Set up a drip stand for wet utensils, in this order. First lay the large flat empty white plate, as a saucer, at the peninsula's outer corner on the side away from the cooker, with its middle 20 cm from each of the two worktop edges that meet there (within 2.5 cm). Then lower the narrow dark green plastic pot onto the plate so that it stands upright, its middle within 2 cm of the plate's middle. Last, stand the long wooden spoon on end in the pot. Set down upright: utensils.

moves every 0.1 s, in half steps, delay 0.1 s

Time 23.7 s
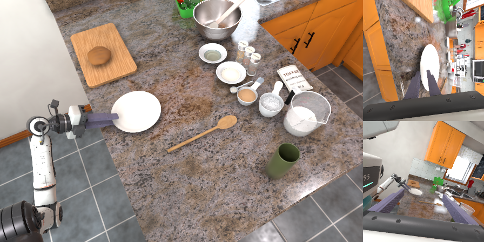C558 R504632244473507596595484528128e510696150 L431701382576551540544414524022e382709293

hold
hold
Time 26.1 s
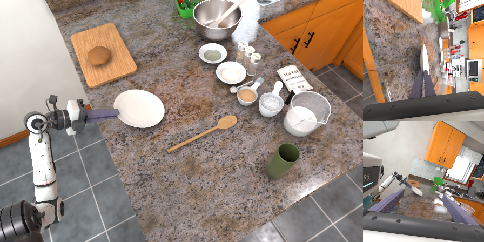C558 R504632244472507596595484528128e510695150 L434690381578546541541411522006e383708297

L497536497499500502500
L497538497500500503500e510508479
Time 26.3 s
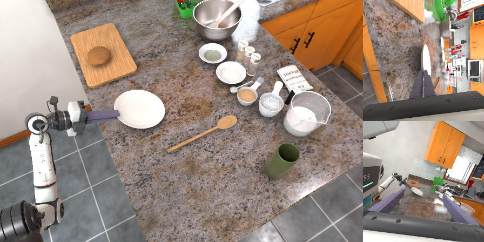C558 R504632244472507596595484528128e510695150 L434693381578548541542412523005e382709295

L497534497500500503500
L498526499499500502518
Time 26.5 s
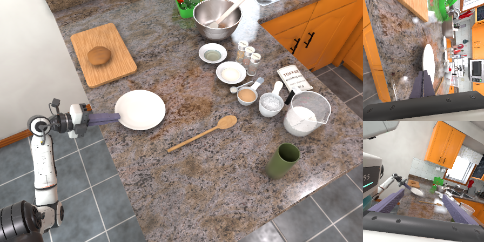C558 R504632244473507596595484528128e510695150 L434697380577549541543413523004e383710293

L498516499
hold
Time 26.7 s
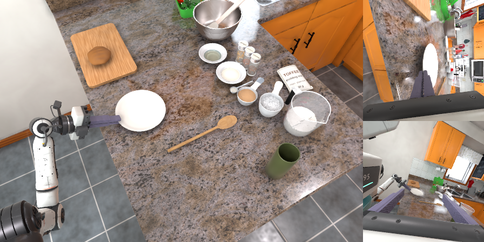C558 R504632244473507596595484528128e510695150 L433700380577550541544413524003e383710292

hold
hold
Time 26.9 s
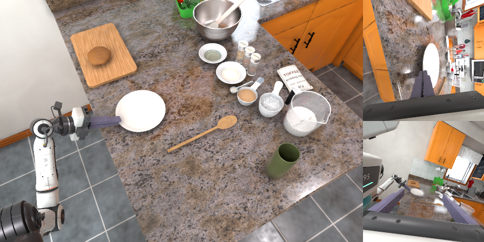C558 R504632244473507596595484528128e510695150 L433701380577550541544413524003e384710291

hold
hold
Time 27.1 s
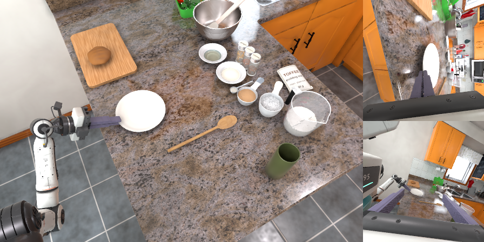C558 R504632244473507596595484528128e510695150 L433701380577550541544413524003e384710291

hold
hold
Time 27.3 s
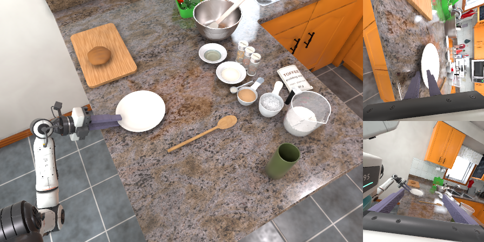C558 R504632244473507596595484528128e510695150 L433701380577550541544413524022e384710291

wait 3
L505500507
L511500512502500501500
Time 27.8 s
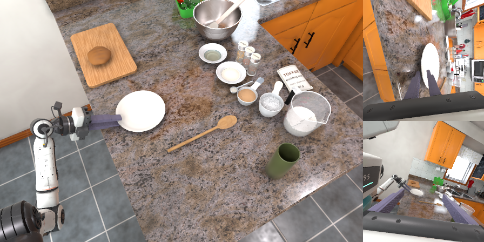C558 R504632244473507596595484528128e510695150 L433701380577550541544413524022e384710291

L514502515
L512502510
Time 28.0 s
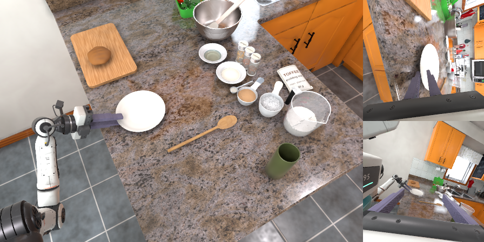C558 R504632244473507596595484528128e510695150 L435701382576550541544413523022e384710292

L508502507
L506502505500500500500
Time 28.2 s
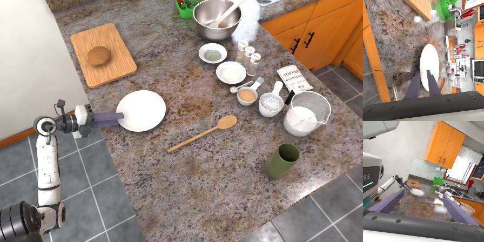C558 R504632244473507596595484528128e510695150 L436701382576550541544413523022e384710293

hold
L503502503500500500478
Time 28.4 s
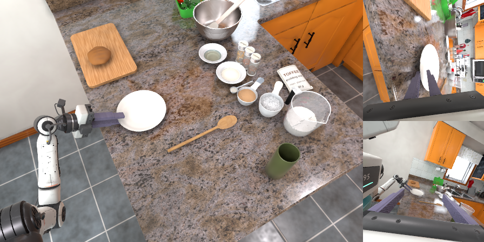C558 R504632244473507596595484528128e510695150 L436701383576550540545414523022e384710294

hold
hold
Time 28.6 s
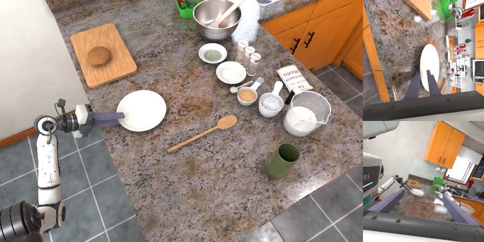C558 R504632244473507596595484528128e510695150 L436701383576551540545414524020e384710294

hold
hold
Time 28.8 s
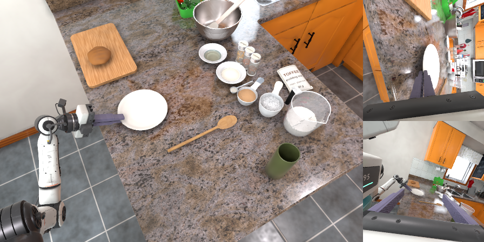C558 R504632244472507596595484528128e510696150 L436701383576550540545414524004e384710294

hold
L500494500
L501476498
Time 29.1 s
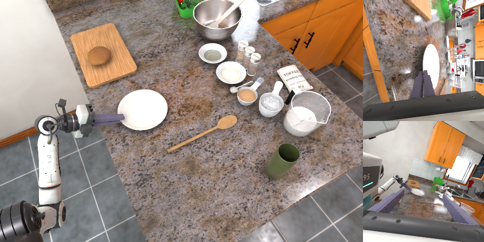C558 R504632244472507596595484528128e510695150 L436701383576550540545414524004e384710294

L504456498501500498500
L511444493504500493500
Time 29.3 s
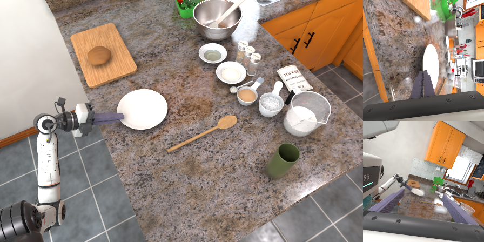C558 R504632244473507596595484528128e510695150 L436698383576551540545414524004e384709295

L513446488506500490500
L511466491505500491500
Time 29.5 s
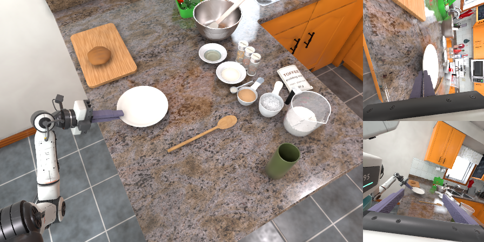C558 R504632244472507596595484528128e510695150 L438692382577549541543413523004e384708297

L504484495
hold
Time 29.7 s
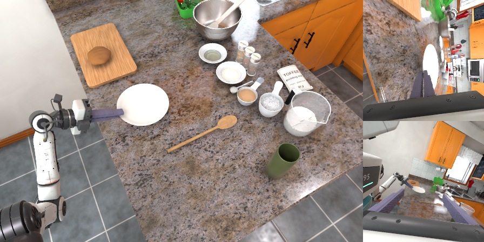C558 R504632244472507596595484528128e510695150 L439689381578547541542412522004e384709298

L500496500503500497500
hold
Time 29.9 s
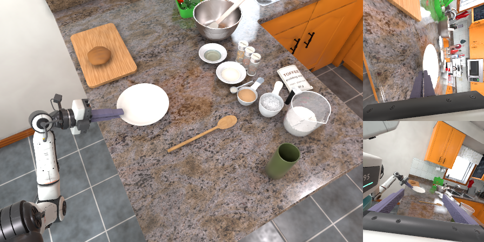C558 R504632244473507596595484528128e510695150 L438689381578547541542412522004e384709298

hold
L520494489501506496500
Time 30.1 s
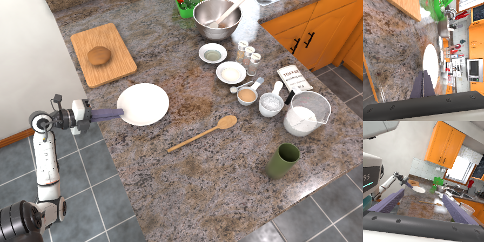C558 R504632244473507596595484528128e510695150 L439689381578547542541412521004e384709298

L543488471501514496500e516502506
L567482455503522497500e519502511
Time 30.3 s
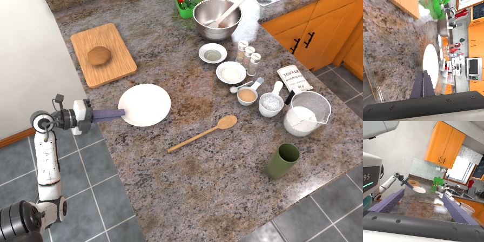C558 R504632244473507596595484528128e510695150 L441689379580546539541411520004e385709298

L581480443503528497500e520500514
L584482433503530497500e521500510
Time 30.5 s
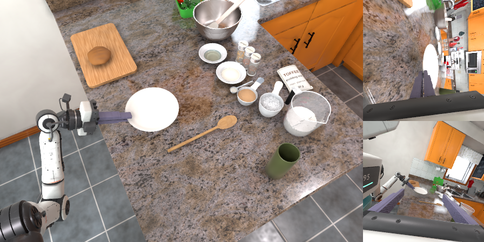C558 R504632244473507596595484528128e510696150 L449687374583546532543411516004e386709299

L581484427501530496500e522500505
L575488419501530496500e520502498
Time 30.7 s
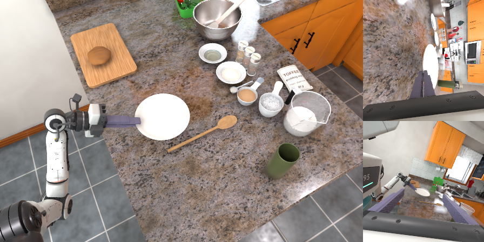C558 R504632244473507596595484528128e510695150 L459685366586546522545411510004e388709301

L567492413501528496500e521504491
L558498408501526496500e514508480
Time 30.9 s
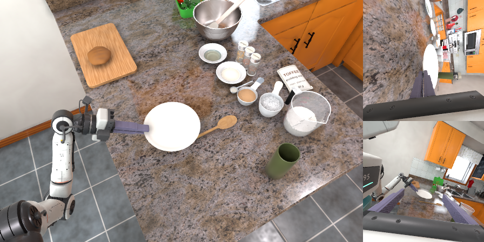C558 R504632244473507596595484528128e510695150 L467684357588545512545411505004e390709301

L549504403501526496500e514508475
L540510398500526497500e510512467
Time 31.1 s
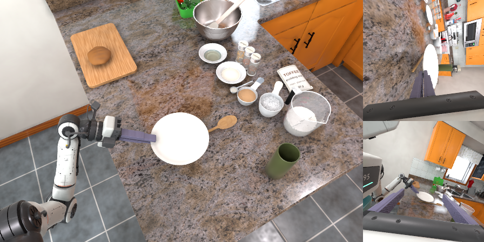C558 R504632244473507596595484528128e510695150 L473685347589545504545411501004e392710299

L533514397500526497500e505512460
L529516398500524497500e504512456
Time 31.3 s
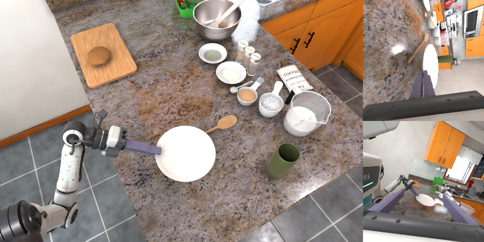C558 R504632244473507596595484528128e510695150 L477686336589545495545411496004e393711296

L527522404500522497500e501510453
L520538430502516501500e494508455
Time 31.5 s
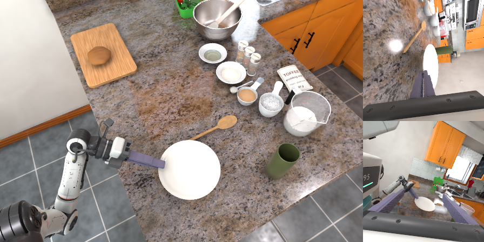C558 R504632244472507596595484528128e510695150 L480688325588545487545411492004e393712291

L511552459502508504500e487502460
L503550484500504503500e487500466
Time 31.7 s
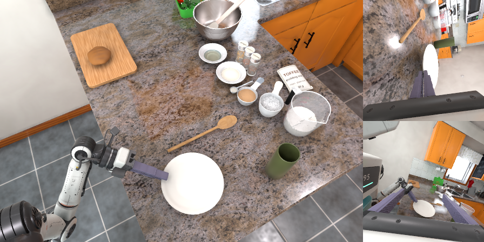C558 R504632244472507596595484528128e510696150 L482693318586547483546412489004e392713287

L500536497499502502500e492500475
L500520500
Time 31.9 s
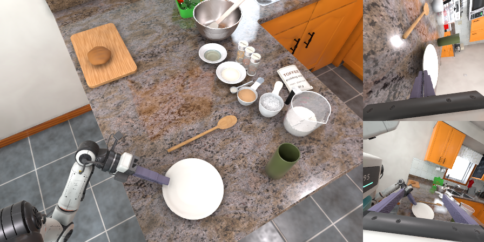C558 R504632244472507596595484528128e510695150 L482699317585549482547413488004e391714283

L500508500
hold
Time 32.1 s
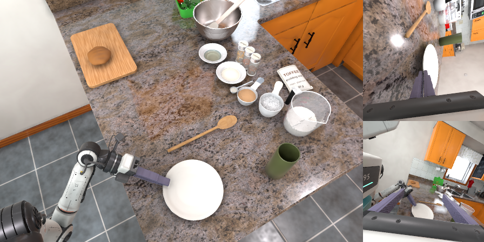C558 R504632244473507596595484528128e510695150 L482700317585549482548413489004e390714281

hold
L499500502499498502518
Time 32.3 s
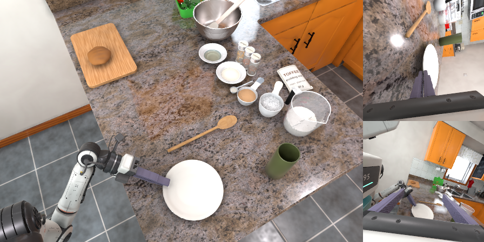C558 R504632244473507596595484528128e510695150 L482701317585549482547413489004e390714281

hold
hold
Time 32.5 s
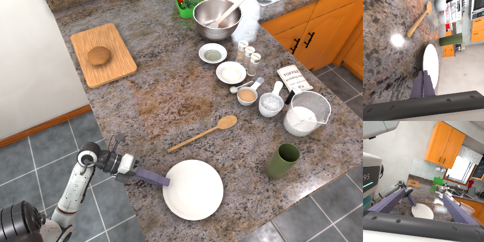C558 R504632244473507596595484528128e510695150 L482701317585549482548413490004e390714281

hold
hold
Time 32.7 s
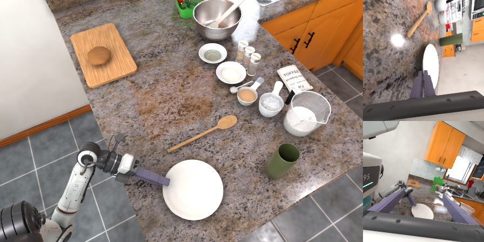C558 R504632244473507596595484528128e510695150 L482701317585549482548413490017e390714281

hold
L497500500
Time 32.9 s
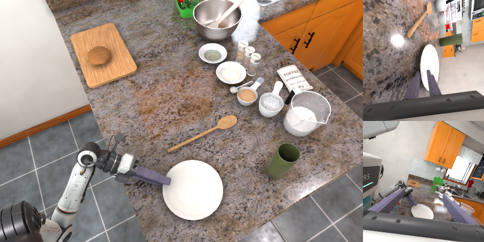C558 R504632244472507596595484528128e510695150 L482700317585549482548413490022e390714281

L480498504
L462490507
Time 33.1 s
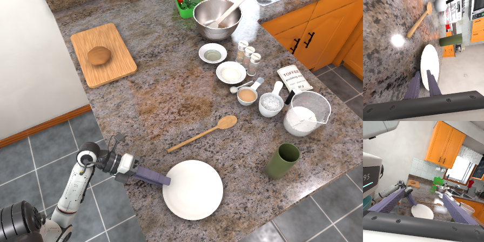C558 R504632244472507596595484528128e510695150 L482700317585549482548413490022e390714281

L458464506
L467436508503502500540e482488555
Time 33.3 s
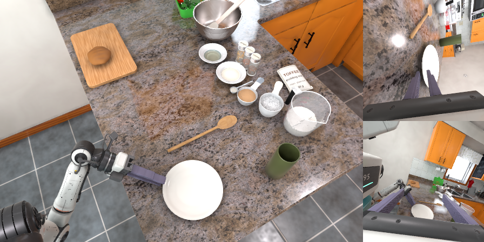C558 R504632244472507596595484528128e510695150 L477699318585549483548413490022e388713281

L488418514507504501540e478474597
L516414519513508500540e488460624
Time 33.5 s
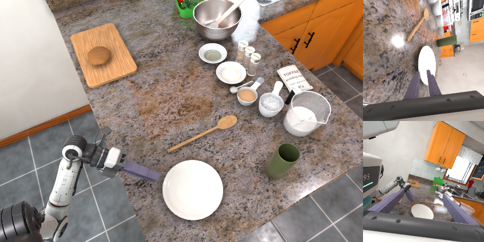C558 R504632244472507596595484528128e510695150 L474690319585550483548413488022e386712286

L549428526521514500540e520456628
L575448535530520499540
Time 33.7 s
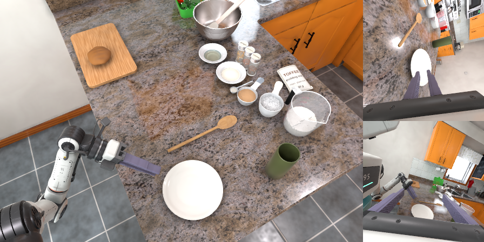C558 R504632244473507596595484528128e510695150 L477681321584551483548414481034e384708300

L587464540535522499540
L590470540537520497540
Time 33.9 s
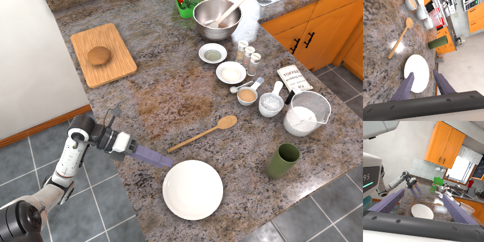C558 R504632244473507596595484528128e510696150 L486676325583553482546418467074e389702313

L592474537537520497524
L596476535538522498500e571450558
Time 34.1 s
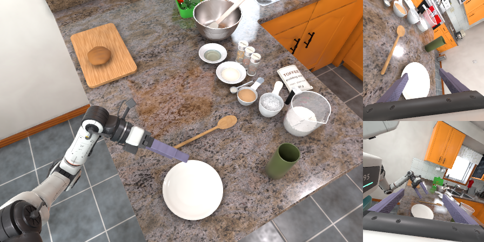C558 R504632244473507596595484528128e510695150 L495673330581555483542423452108e395696323

L599476529541522498500e580452545
L600478522541522498500e582454533
